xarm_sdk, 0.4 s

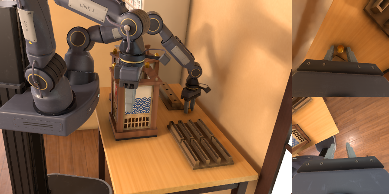R 382 -384 364, 0 0 -100, 0 -100 0, 36. L 606 275 17, 0 0 -100, -61 -79 0, 40. Base. Camera 477 -1123 756, -6 89 -44, 99 10 6
right.set_servo_cartesian([381.5, -383.7, 363.9, 179.9, 0.0, 0.0])
right.set_gripper_position(277)
left.set_servo_cartesian([605.7, 274.6, 16.6, -179.8, 0.0, -37.7])
left.set_gripper_position(308)
base.move(0.0, 0.0, 0.0)

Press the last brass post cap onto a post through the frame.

left.set_servo_cartesian([606.3, 274.5, 14.9, -179.8, 0.0, -37.7])
left.set_gripper_position(0)
base.move(0.0, 0.1, 0.0)
